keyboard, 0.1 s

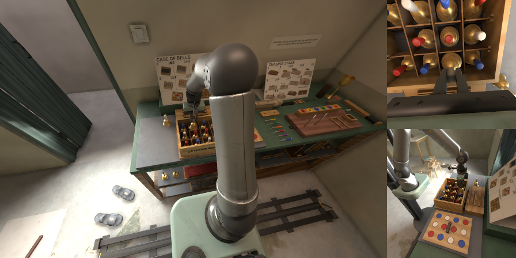R 2 557 526, 0 100 0, -98 0 -18, 16. Camera 702, 0 78 63, 100 0 0

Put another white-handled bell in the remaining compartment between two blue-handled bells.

> f12 x16
